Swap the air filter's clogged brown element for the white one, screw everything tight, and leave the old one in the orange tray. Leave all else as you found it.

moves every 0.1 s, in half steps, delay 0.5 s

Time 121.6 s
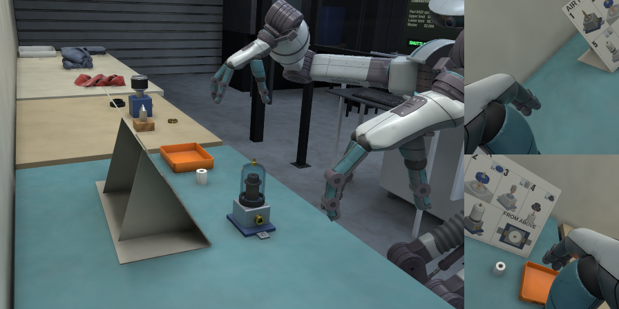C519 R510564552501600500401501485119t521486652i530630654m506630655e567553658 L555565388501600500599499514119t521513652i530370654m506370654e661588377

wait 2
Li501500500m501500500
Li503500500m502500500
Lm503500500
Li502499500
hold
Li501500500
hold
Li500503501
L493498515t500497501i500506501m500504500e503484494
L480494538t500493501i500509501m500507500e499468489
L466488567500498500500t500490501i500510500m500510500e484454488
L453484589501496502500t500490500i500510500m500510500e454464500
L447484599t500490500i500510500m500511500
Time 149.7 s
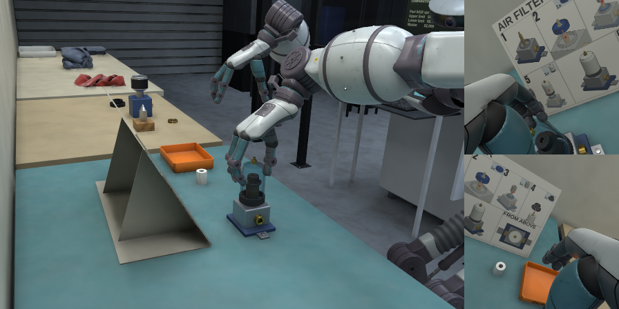C519 R510564552501600500401501485119t521486652i530630654m506630655e567553658 L516589469501600499585500552059t521482653i534402655m508402655e613513397

L499502498503574501500
L497500499503572501500e493554492
L499500498502574499500e482572496
L501502497502576499500
L501502497502578499500
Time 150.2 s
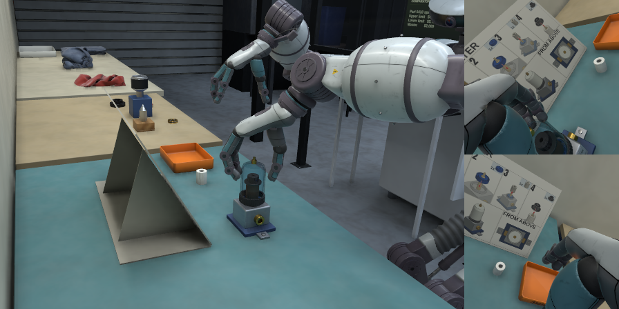C519 R510564552500600500401500485119t521486652i530630654m506630655e567553658 L516588469500600498597499476059t521482653i534402655m508402655e626521386

L497496499502584499500
L500498500501592497500
L498500501501600497500e421524555
L497502499498608496500
L496502500498614496500e405502584
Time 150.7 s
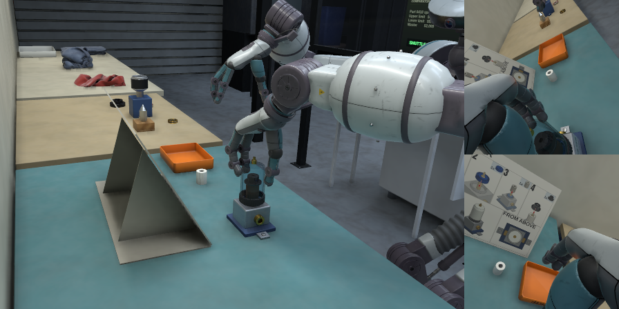C519 R510564553501600500401501485119t521486652i530630654m506630655e567554658 L516589469500600499564499423059t521482653i534402655m508402655e624534384

L498502501498616496500e406490590
L496500502498616496500e416482592
L498500501496616497500e424484590
L497498504495614498500e436450587
L497498504496612500500e453414580
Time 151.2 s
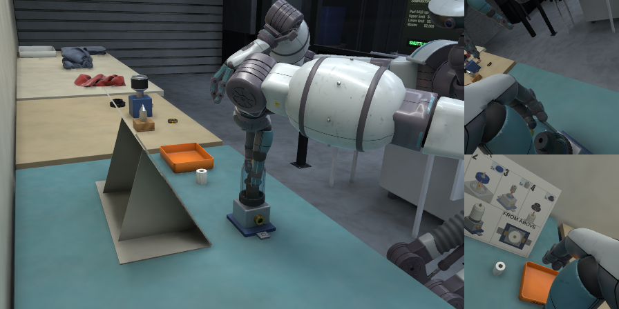C519 R510564552500600500401500485119t521486652i530630654m506630655e567553658 L516588468499600500489500401059t521482653i534402655m508402655e609542394

Re501502502 L499496503496608500500t500498500i500502500m501502500e468384579
L501498502496610500500t500495500i500505500m501505500e479388571
L500496500496606500500i500505500m500505500e493404554
L500498500496572500500t500496500i500505500m500505500
Lt500501500i500505500m500505500
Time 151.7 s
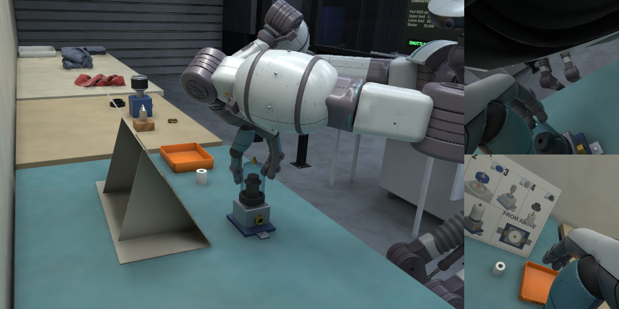C519 R509564552501600500401501485119t521486652i530630654m506630655e567553658 L515589468499600502411500455059t521482653i534402655m508402655e589538414

Li500505500m500506500
L500502500499492498500t499494499i500502499m500502499
L500502500500454500500t500482498i499506499m500506498e499504498
L500502500500412500500t502472495i499510498m499511496
L500500500500388500500t502471494i499512498m499513496e516516466
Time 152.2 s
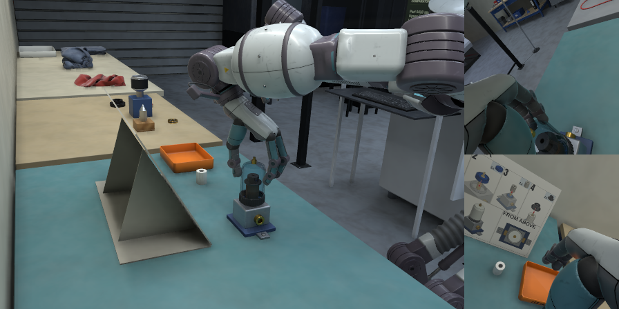C519 R510564553501600500401501485119t521486652i530630654m506630655e567553658 L515588469500600501407499538051t523479653i534408655m509407655e585515428

L501500497502382499500t503471493i498515497m499516495e531510449
L502500499502380499500i498515497
L502500499503380501500
L502500499503380501500
L504500498504380503500
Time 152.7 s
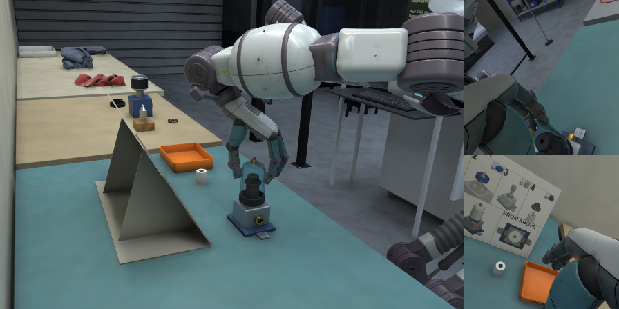C519 R510564553501600500401501485119t521486652i530630654m506630655e567553658 L515589469499600500401499512048t522478653i534410655m509409655e585516427

L502500499504380503500e597490406
L502500499504382503500
L502500499504388503500e594464435
L502500499504396503500
L503500501502404504500e571436475
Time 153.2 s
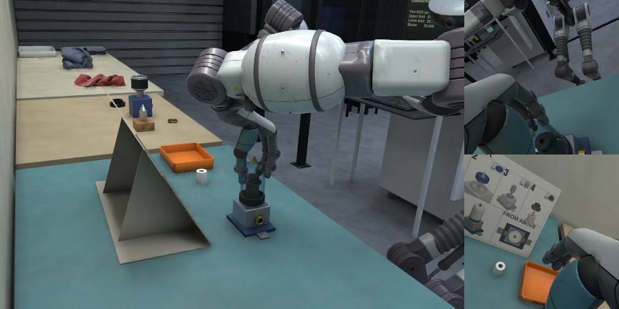C519 R510564553501600500401501485119t521486652i530630654m506630655e567553658 L516589469500600498438499421047t522477653i534410655m509409654e596519411

L503500501502414504500e555420497
L503500501499420503500
L503500501499430503500e530402534
L504502500499440503500e520442521
L504502500501450502500e514480504
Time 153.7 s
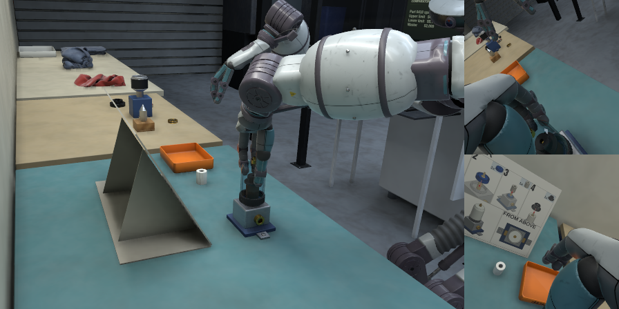C519 R510564553501600500401501485119t521486652i530630654m506630655e567553658 L516589469501600499531499405047t521477653i534410655m509409654e617512394

L504502498500452500500e508496498
L502502499498452501500e503496501
L503502501498448501500e496500502
L503502501498442501500e489516497
L502502499498436501500e479530495
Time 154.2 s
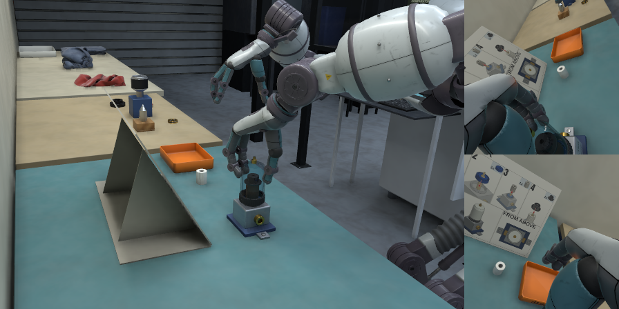C519 R510564553501600500401501485119t521486652i530630654m506630655e567553658 L516588469501600500583499444047t521477653i534410655m509409655e627493398

L502500499498430501500t505472494e470538498
L502502499497414499500e448554505
L500500500497398499500e424572519
L500500500497388499500e409576534
L500500500497386499500e405550556
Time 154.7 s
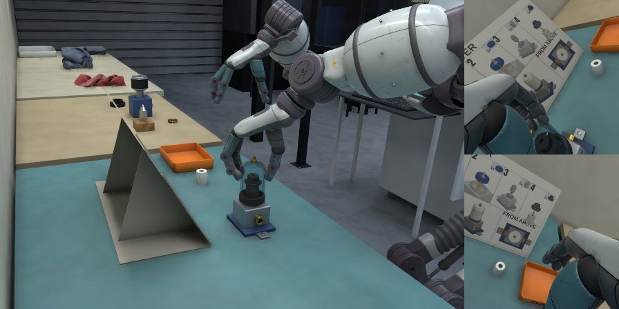C519 R510564553501600500401501485119t521486652i530630654m506630655e567553658 L515588469501600501599500485047t521476653i534410655m509409655e627494397

L500500500497384499500
L501500502496382497500
L500498500496380497500e419504590
L500498500498382496500e434476596
L500498500498382496500t501471494m500514496e448456597
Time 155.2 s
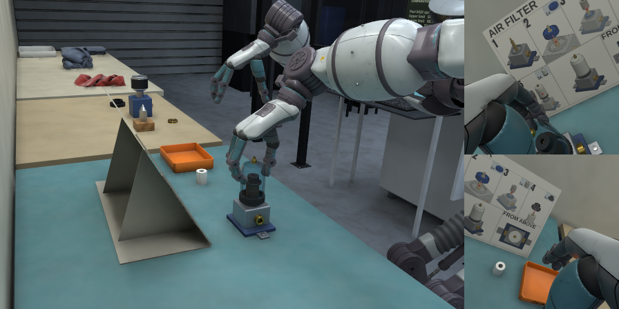C519 R510564552501600500401501485119t521486652i530630654m506630655e567553658 L515588469500600502582499558047t523477653i534410655m509409655e613508399

L500496500498384496500e458452594
L500494500498418496500e475464566
L500488500498462496500
hold
hold
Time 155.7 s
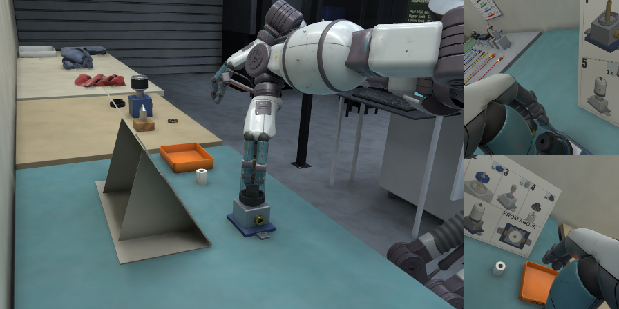C519 R509564552501600500401501485119t521486652i530630654m506630655e567553658 L515588469499600501494498600047t524477653i534410655m509410654e594510418

L500498500500500500500
hold
hold
L500474500500510500500
L500444500500520500500
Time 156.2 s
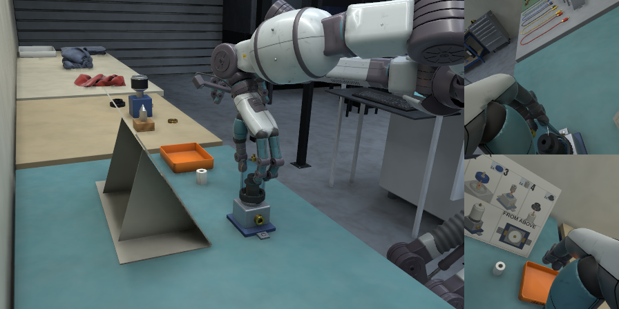C519 R509564553501600500401501485119t521486652i530630654m506630655e567553658 L515587469500600500441500580046t523477653i534411655m509410655e588503431

L502418499500528500500
L506414494500532500500e531454490
L517430473498546501500e551454463
L531456449498562501500t500471493e573466428
L550492420500578500500e597488390
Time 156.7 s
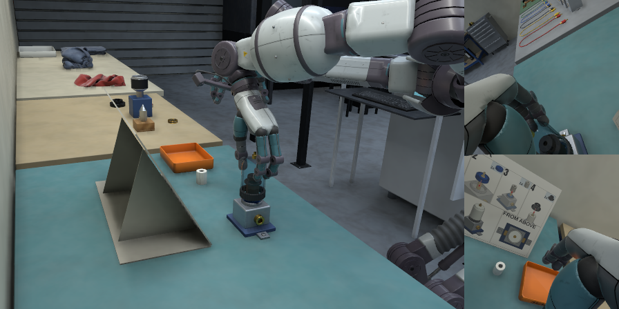C519 R509564552501600500401501485119t521486652i530630654m506630655e567553658 L515584469500600500444500583046t523477653i534411655m509410655e589502431

L558514407500586500500e617508368
L559532408500592500500e626530360
L554542420501594502500e632548366
L549560439501596502500e631572373
L545578453500596500500e626592385
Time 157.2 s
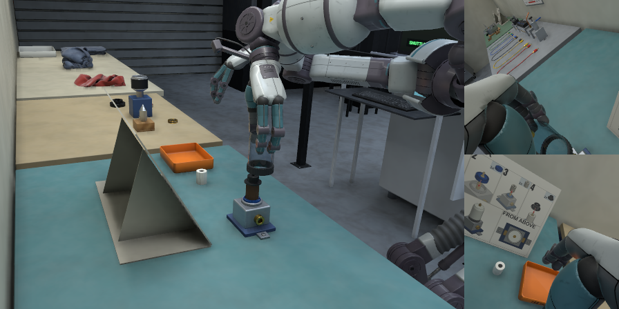C519 R509564553501600500401501485119t521486652i530630654m506630655e567553658 L518568464500600499474501597046t523477653i534411655m509410655e599492423

L535594472500588500500e604616402
L526602486503572501500e577632424
L515598494503544501500e543622449
L507582496503518501500e517594473
L500556500e500560488
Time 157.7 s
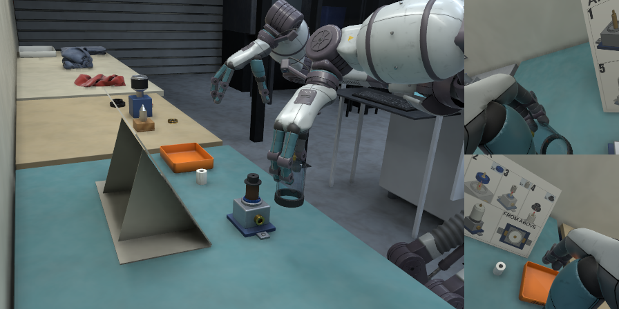C519 R510564553501600500401500485119t521486652i530630654m506630655e567553658 L533578443500600499558500582046t522477653i534412655m509409655e630500392

L500534500e501538493
L500522500
L502518499
L500514500
hold
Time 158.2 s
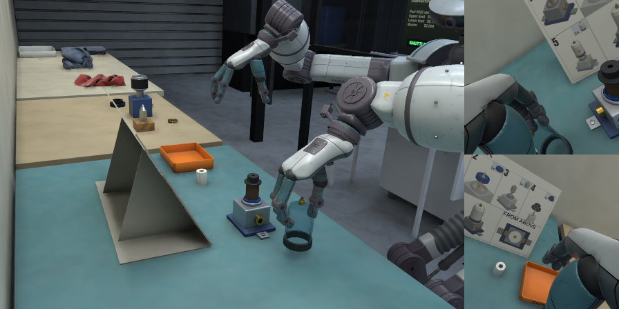C519 R510564552501600500401501485119t521486652i530630654m506630655e567553658 L538600440501600499587500550046t522477653i534412655m509409655e646527376

hold
Lt501484497i499507499m500508498
Lt500499500i500501500m500501500
Lt500501500i500499500m500499500
hold
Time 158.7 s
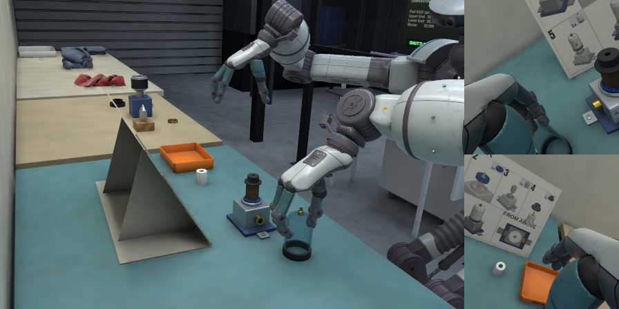C519 R510564552501600500401501485119t521486652i530630654m506630655e567553658 L538604440500600500587500550046t522477653i534412655m509409655e645532375

Lt501500500i500499500m500499500
L500502500t500501500i500499500m500499500
Lt500504500i500495500m500496500
Lt499507500i500490500m500492500
Li500490500m500492500
Lt500503500i500494500
Lm500499500
Lt500499500
hold
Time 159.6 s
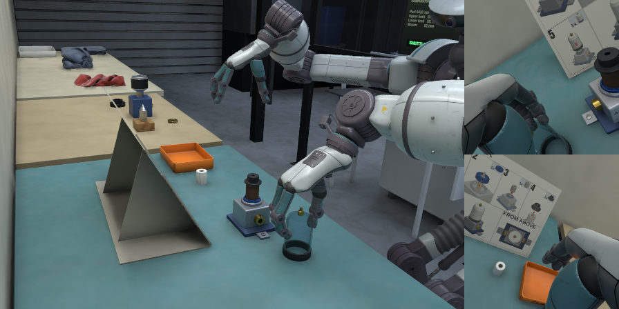C519 R510564553501600500401501485119t521486652i530630654m506630655e567553658 L538605440500600500587500550053t522481653i534408655m509406655e645533375

hold
L500486500500512500500
L500458500500534500500
L500428500500558500500
L502408499500572500500e562490484
L501412502500580500500t500497500i500503500m500504500e554492486
L493432508503582501500t500493500i500507500m500507500e532500492
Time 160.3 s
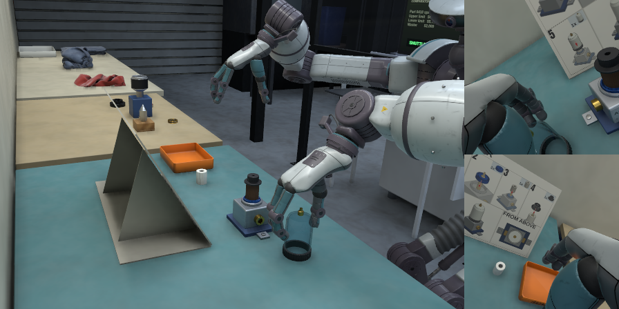C519 R510564552501600500401501485119t521486652i530630654m506630655e567553658 L538605440500600500587500550066t522485653i534399655m509399655e645533375

L487454514503582501500t500490500i500510500m500510500e510502497
L485472518502580499500t500489500i500510500m500510500e483514502
L484482520502580499500t500490500i500506500m500506500e469518506
L480488522502582499500t499497500i500506500m500505500e454508512
L481492524502586499500t499497500e437504518
